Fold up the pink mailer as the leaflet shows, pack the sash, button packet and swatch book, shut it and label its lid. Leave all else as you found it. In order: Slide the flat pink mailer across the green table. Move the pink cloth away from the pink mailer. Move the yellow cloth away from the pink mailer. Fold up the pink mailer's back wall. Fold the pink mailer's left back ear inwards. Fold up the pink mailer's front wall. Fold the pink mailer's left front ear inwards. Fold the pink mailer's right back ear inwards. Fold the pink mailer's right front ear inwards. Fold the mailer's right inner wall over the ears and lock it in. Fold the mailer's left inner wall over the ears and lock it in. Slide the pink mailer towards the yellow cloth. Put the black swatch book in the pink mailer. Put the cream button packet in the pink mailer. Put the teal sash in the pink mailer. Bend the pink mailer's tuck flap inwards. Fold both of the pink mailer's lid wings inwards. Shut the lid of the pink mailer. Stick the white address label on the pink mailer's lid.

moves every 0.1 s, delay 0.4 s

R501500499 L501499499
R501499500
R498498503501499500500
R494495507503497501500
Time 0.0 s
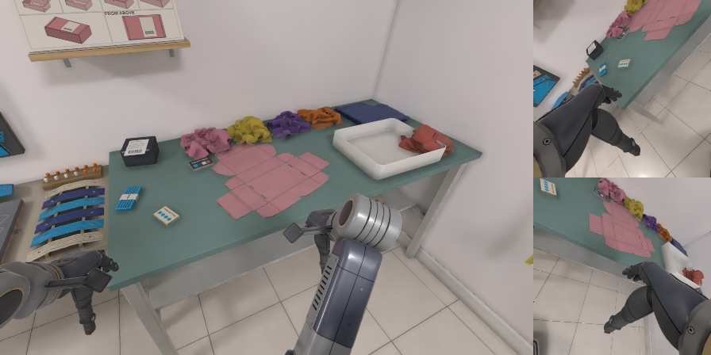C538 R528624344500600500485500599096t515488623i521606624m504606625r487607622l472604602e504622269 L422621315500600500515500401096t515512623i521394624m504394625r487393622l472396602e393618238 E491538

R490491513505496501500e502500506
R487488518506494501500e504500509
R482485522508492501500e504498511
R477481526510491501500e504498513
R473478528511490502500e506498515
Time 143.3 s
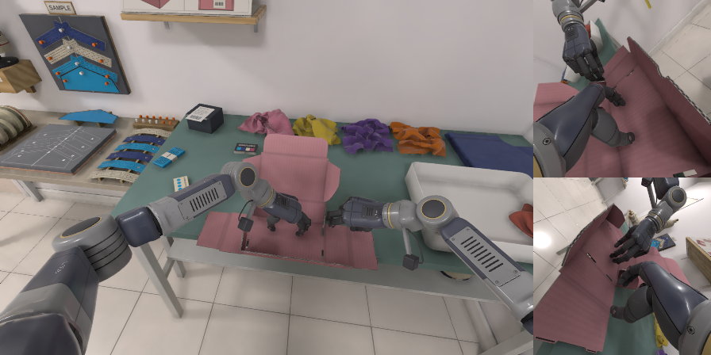C542 R554647364483589543405474517045t515517625i524576625m508578626r490540566l479539560e609602268 L513652364503599516401502511060t513491625i522420625m506411626r490459561l478460555e427598314 E508542

R505502509480518509500e497492511
R499501511480518512500e493496513
R498501512481518513500e492498513
R499502512481518513500 Lr500500501
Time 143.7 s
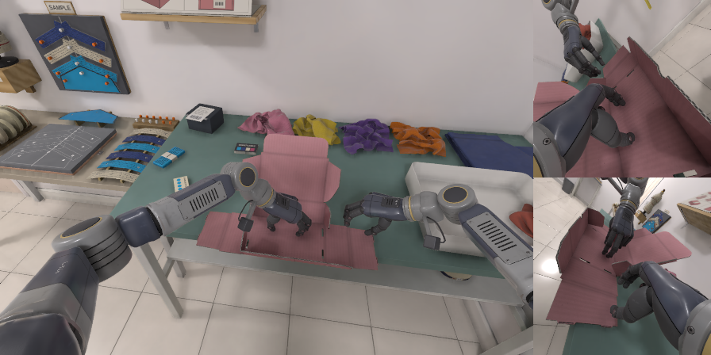C542 R563646363474595514415470543044t515517625i524576625m507576626r490540566l479539560e610598272 L513652364503599516401502511061t513491624i522420625m506410626r491460563l479461557e427598313 E508542

R498502511481517513500
R498502511481517513500 Ll500500501
R497503511480518512500
R490503511482516511500
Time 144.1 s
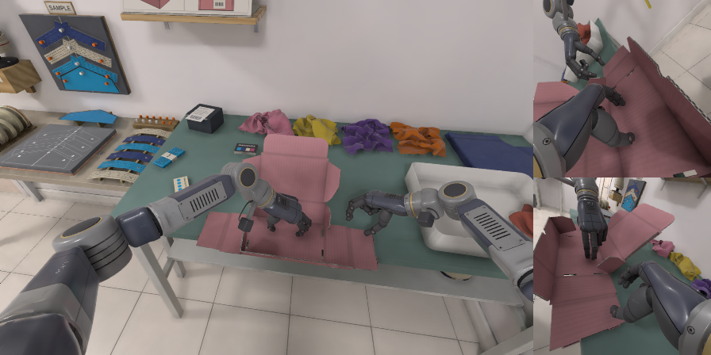C542 R563647366459591494436476573044t515517625i524576625m507576626r490540566l479539560e607595277 L513653364503599516401501511061t513491624i522420625m506410626r491459564l479461558e427598313 E508542

R477502511487512509500
R475501507492508505500e496500505
R485499497
R494496490
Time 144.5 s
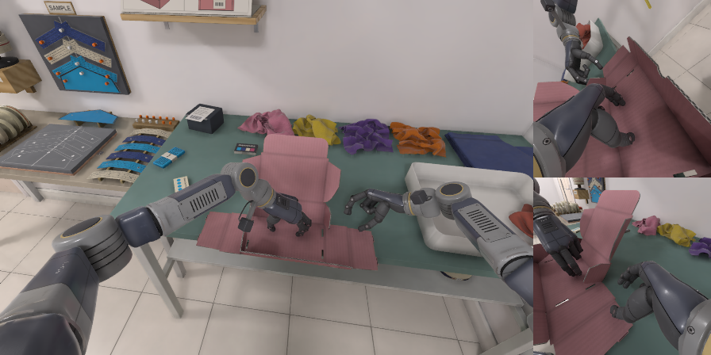C542 R562647371439577482462491592044t515517625i524576625m507576626r490540566l479539560e603596282 L513653364503599516401501511061t513491624i522420625m506410626r491459565l479461558e427598313 E508542

R497496487500500500500
R500497492
R506501503
R515503508
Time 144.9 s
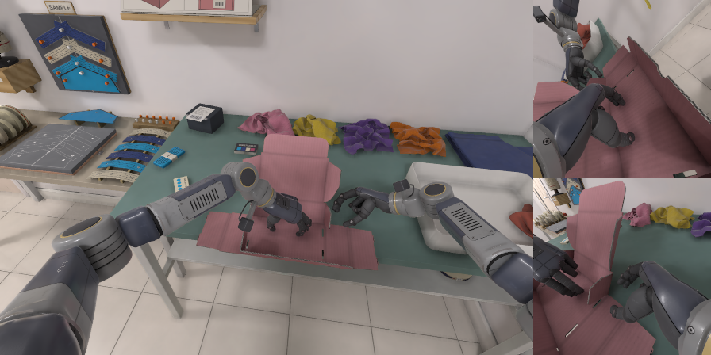C542 R553647373430569481474501597044t515517625i524576625m507576626r490540566l479539560e602596283 L513652364503599516401501511061t513491624i522419625m506410626r491459565l479461559e427598313 E508542

R527502503
R530501493505496498500
R520500484515490493500e513502483
R510501478523485488500e516505475
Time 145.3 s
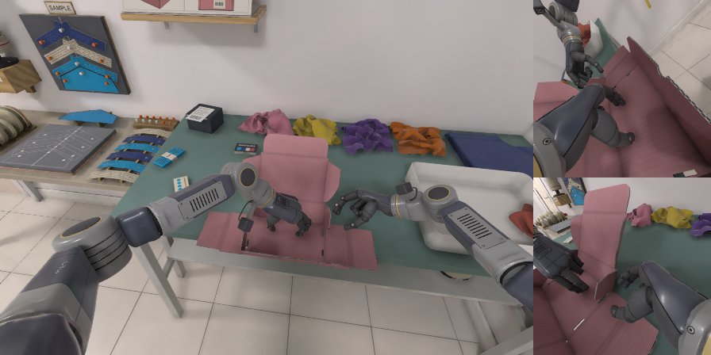C542 R554646370430569481475501597044t515517625i524576625m507576626r490540566l479539560e604596280 L513652364503599516401501511061t513491624i522419625m506410626r491459565l479461559e427598314 E508542

R507502476526483487500e514509472
R506501481521486490500
R503501491510493495500
hold
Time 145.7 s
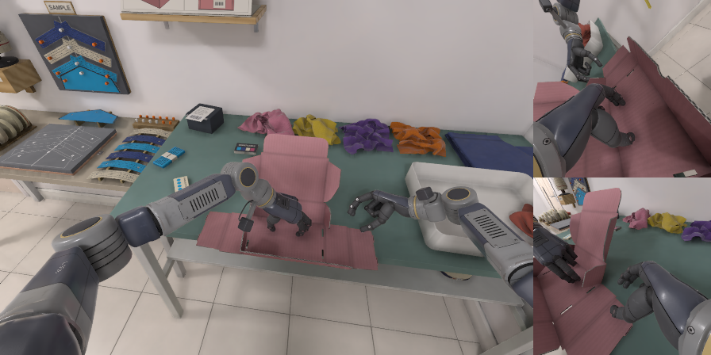C542 R564646368435574483467492594044t515517625i524576625m507576626r490540566l479539560e606597277 L513652364503599516401501511061t513491624i522419625m506410626r491459565l479461559e427598313 E508542

hold
hold
hold
hold
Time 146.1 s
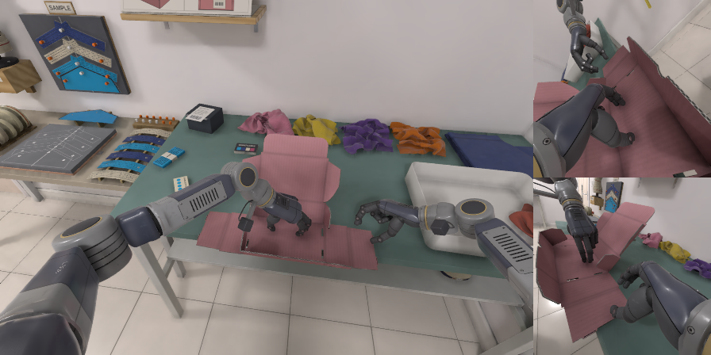C542 R567647360448586496448472581044t515517625i524576625m507576626r490540566l479539560e611600268 L513652364503599516401501511061t513491624i522419625m506410626r491459565l479461559e427598314 E508542

R499500501
hold
R500501501
R500501501
hold
R501500496505497497500
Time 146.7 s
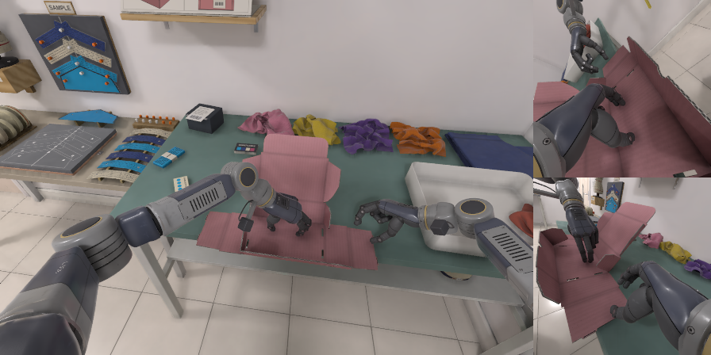C542 R567647361448585496448473581044t515517625i524576625m507576626r490540566l479539560e611600268 L513652364503599516401501511061t513491624i522419625m506410626r491459565l479461559e427598314 E508542

R505501486515490492500
R507502477523484488500
R507503474525483486500e505512469
R506503470524483484500e506509466
R504504465521483481500e506506462
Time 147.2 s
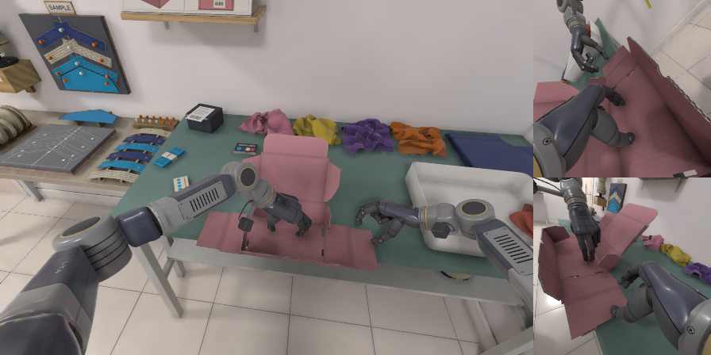C542 R568647359452587499444470577044t515517625i524576625m507576626r490540566l479539560e611600267 L513652364503599516401501511061t513491624i522419625m506410626r491459565l479461559e427598313 E508542

R501506460519484479500e506504458
R499507456518485477500e504502453
R493509453514488479500e500502451
R484511453509493486500e494504453
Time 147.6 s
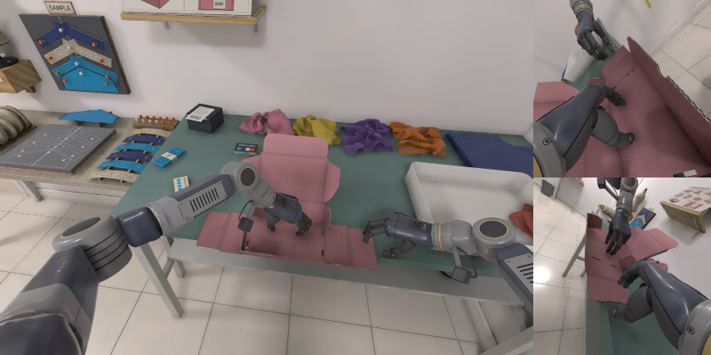C542 R572649347470593523419463546044t515517625i524576625m507576626r490540566l479539560e613605253 L513652364503599516401501511061t513491624i522419625m506410626r491459565l479461559e427598314 E508542

R477511466505496493500e492505467
R474507492
R481502513
R496497526498499501500
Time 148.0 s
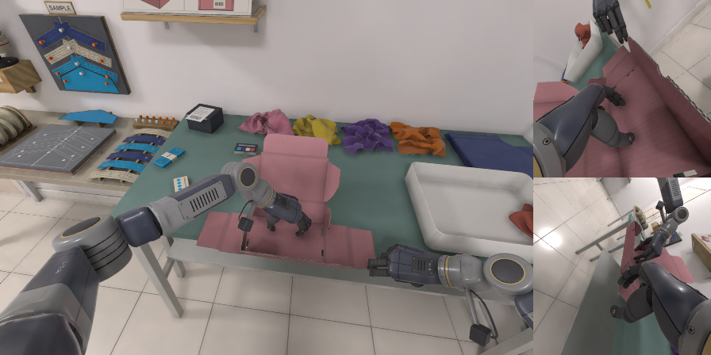C542 R571652328494590542404483521044t515517625i524576625m507576626r490540566l479539560e615607233 L513652365503599516401501511061t513491624i522419625m506410626r491459565l479461559e427598314 E508542

R506492531497499503500
R505487532497498505500
R498485531496497508500e503493537
R488487528493497511500
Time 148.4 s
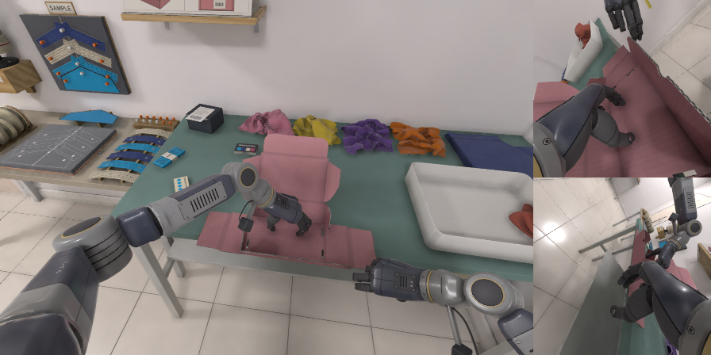C542 R563655327496589545403486518044t515517625i524576625m507576626r490540566l479539560e613609228 L513652365503599516401501511061t513491624i522419625m506410626r491459565l479461559e427598314 E508542

R480489525489497511500
R473492520484499507500
R468496514481501500500e496480545
R465501507481502493500e496473545
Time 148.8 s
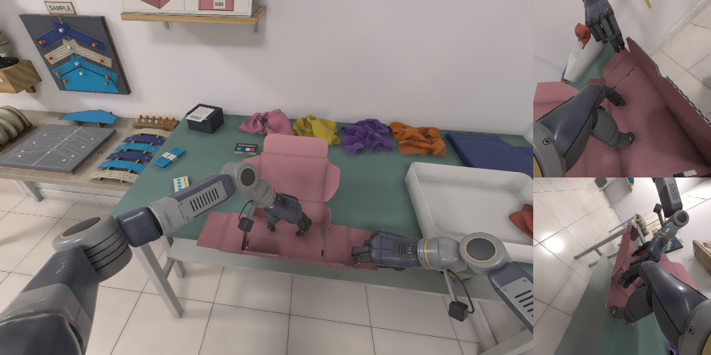C542 R563649340485591539404478516044t515517625i524576625m507576626r490540566l479539560e614607244 L513652365503599516401501511061t513491624i522419625m506410626r491459565l479461559e427598314 E508542

R467505500483501488500
R473508493488501486500
R481507491493501488500
R492503495498500494500
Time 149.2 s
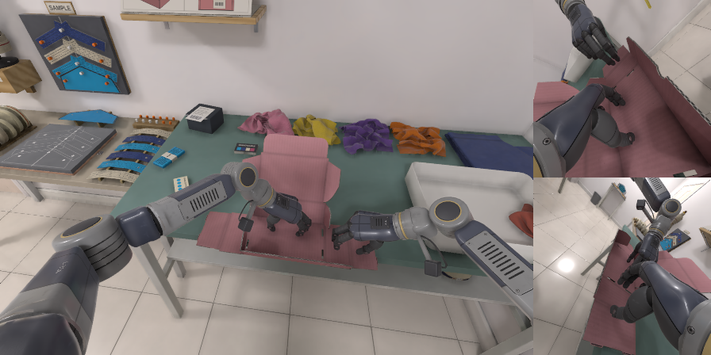C542 R550646346479597514405477521044t515517625i524576625m507576626r490540566l479539560e612601263 L513652364503599516401501511061t513491624i522419625m506410626r491459565l479461559e427598314 E508542

R498501499
R501501500500500500500
hold
R500500501
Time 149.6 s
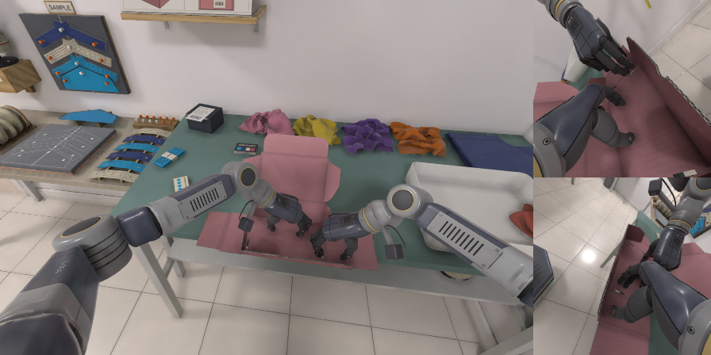C542 R540649343498600499403498525044t515517625i524576625m507576626r490540566l479539560e610591277 L513652364503599516401501511061t513491624i522419625m506410626r491459565l479461559e427598314 E508542

R506498503502500504500
R519494508507500512500
R529492509513499516500e508523467
R534495502517499513500e508524460
R534500494519499507500e506524456
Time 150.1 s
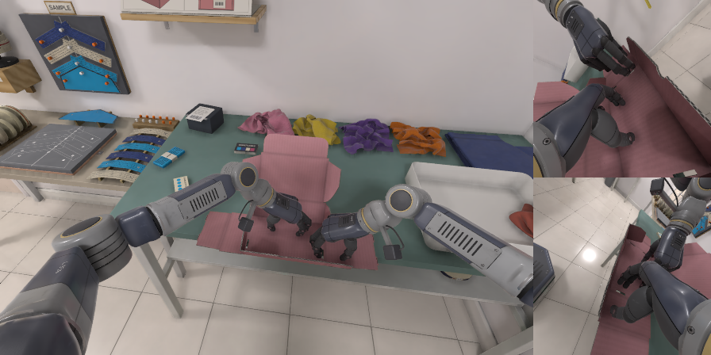C542 R540649343498600499403498525044t515517625i524576625m507576626r490540566l479539560e610591278 L513652364503599516401501511061t513491624i522419625m506410626r491459565l479461559e427598314 E508542

R531503487519499502500e503522455
R520505478519499496500e501520450
R501506464520501490500e497518440
R481504462518502489500e493515444
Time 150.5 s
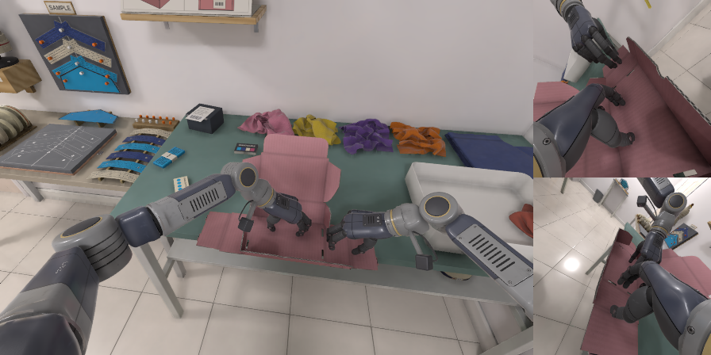C542 R551646346479596516405476521044t515517625i524576625m507576626r490540566l479539560e613600264 L513652364503599516401501511061t513491624i522419625m506410626r491459565l479461559e427598313 E508542

R466501474512502492500e492510468
R466500490507501496500e496506492
R482498503e500501507
R496496511i501502501e502499513
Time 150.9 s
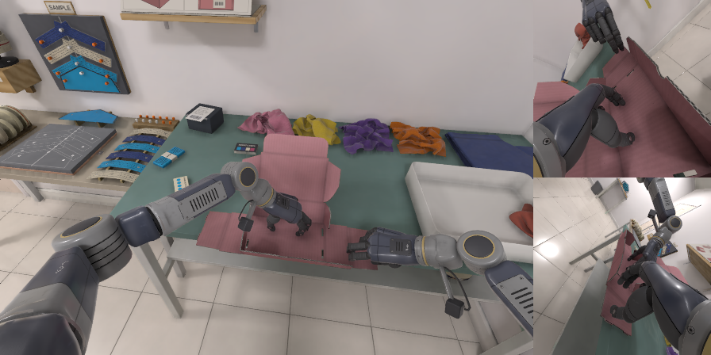C542 R559648337484588545404476513044t515517625i524576625m507576626r490540566l479539560e613609241 L513652364503599516401501511061t513491624i522419625m506410626r491459565l479461559e427598313 E508542

R501495514
R503498508
R505501496
R514502488i500499500
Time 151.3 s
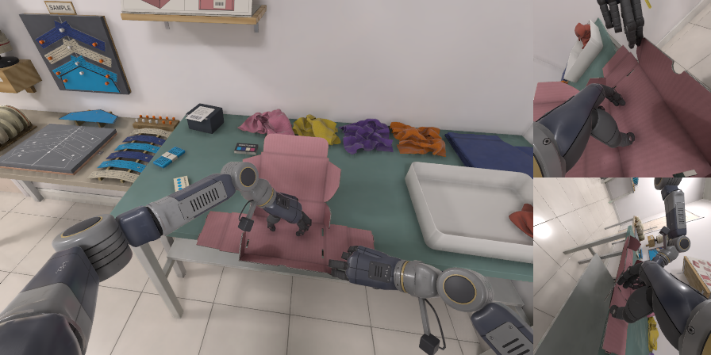C542 R548647332491582556403481512043t515517625i523575625m507576626r490540566l479539560e611612234 L513652365503599516401501511061t513491624i522419625m506410626r491459565l479461559e427598314 E508542

R527502489
R537505491502504500500
R539512490508512500500e482509455
R535516489511518500500e475511449
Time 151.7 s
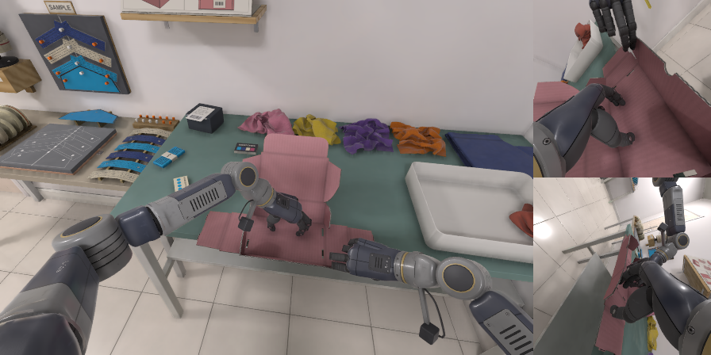C542 R549646334491582556403481512044t515517625i524577626m507576626r490540566l479539560e611611236 L513652364503599516401501511061t513491624i522419625m506410626r491459565l479461559e427598314 E508542

R530515490511518500500e482501456
R527513491511516501500e504481469
R519510494506511500500e513477484
Re507489496
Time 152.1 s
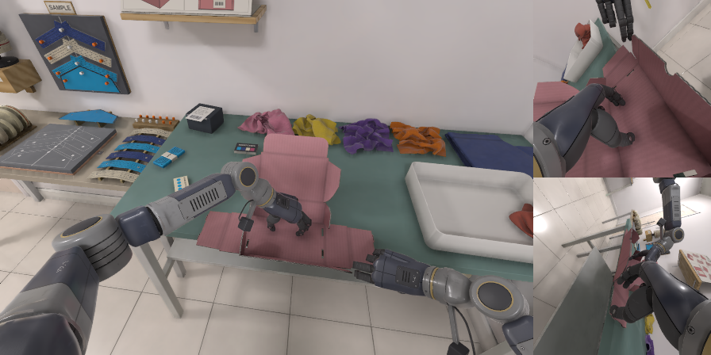C542 R564649329496579561404480519044t515517625i524576626m507576626r490540566l479539560e608614221 L513652364503599516401501511061t513491624i522419625m506410626r491459565l479461559e427598314 E508542

R500501501
R499500501500500500500
hold
R499500502499500501500 L497513498
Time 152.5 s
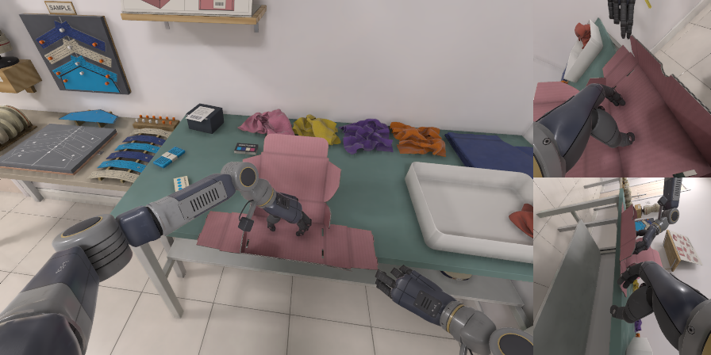C542 R576654326511569571411475538044t515517625i524576626m507576626r490540566l479539560e606609207 L513652365503599516401501511061t513491624i522419625m506410626r491459565l479461559e427598314 E508542

R497496514491501509500 L498502498
R495490529482502519500e536477550 L496489498e495491503
R493487536478502524500e533477561 L484487499r500500501l500500501
R492486536478503525500e520483559 L469493500t500502500i500498500m500499500
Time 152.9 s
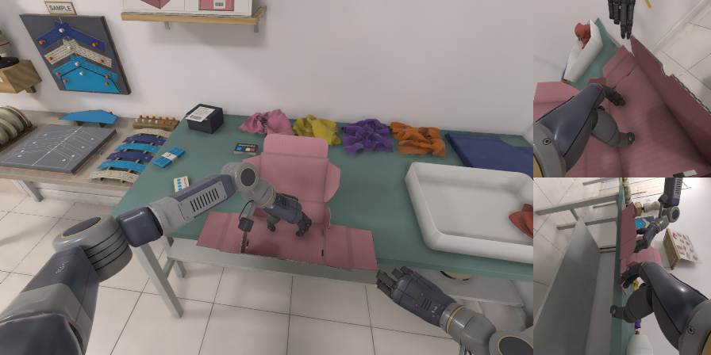C542 R576654326511569571411475539044t515517625i524576626m507576626r490540566l479539560e606609207 L513653365503599516401501511061t513491624i522419625m506410626r491459565l479461559e427598314 E508542

R491486534478503525500e509489557 L474504498
R491487534478503524500e502492556 L489511498
R491490536478504524500e496494555 L498516499
R491493536477505523500e491493554 L501515500
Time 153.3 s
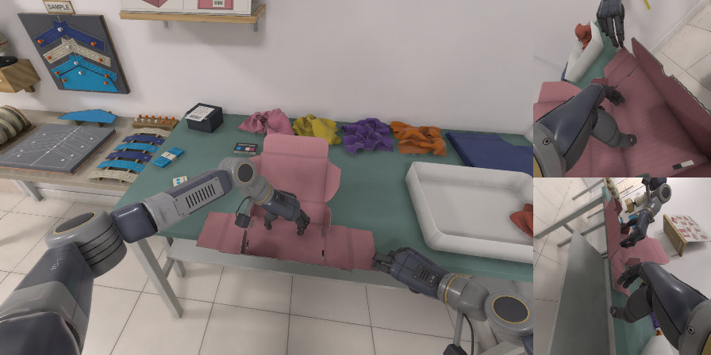C542 R573651335494585553419465547044t515517625i524576626m507576626r490540566l479539560e617601224 L509649363502599515401500512070t515495625i524410625m506410626r491459565l479461559e423595312 E508542

R489497534475508518500e489489552 L500514500
R486502533473511513500e486489548 L499514500
R485505532471512511500e481492545
R485506531471512511500 Lt501498500i500497501
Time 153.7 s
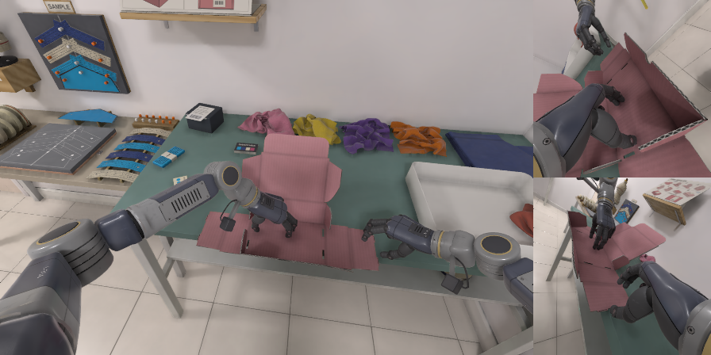C542 R569646350462590523438457565044t515517625i524576626m507576626r490540566l479539560e619597249 L503652363503599515401501512072t515497625i524410625m506409626r491459566l478461560e420598310 E508542

R484507530471512510500 L498514500i500496501
R482507529472512509500 Lt501497500
R470506525479509507500
R460504518489505504500 Li501495500
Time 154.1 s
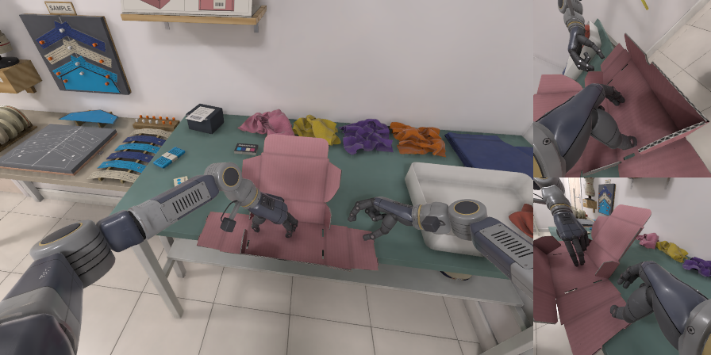C542 R562646364442582494457476587044t515517625i524576626m507576626r490540566l479539560e613593272 L504653364504599515401502512073t514499624i523411625m506409626r491459566l478461560e420598311 E508542

R470498505496502501500
R488492493 Lt501497501
R498491487
R498493486501500500500 Li500495500
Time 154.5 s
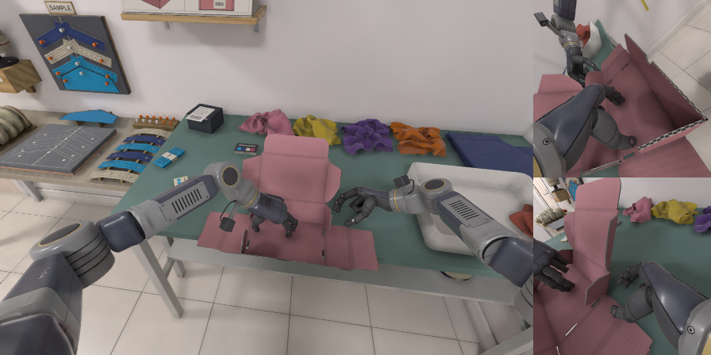C542 R552648375429566475473508596044t515517625i524576626m507576626r490540566l479539560e598590290 L504653364504599515401502512073t515498624i524411626m506409626r491459566l478461560e420598310 E508542

R498497486506500501500
R498501487512499502500i499499499 Li500494499
R499501491510499502500
R500501498
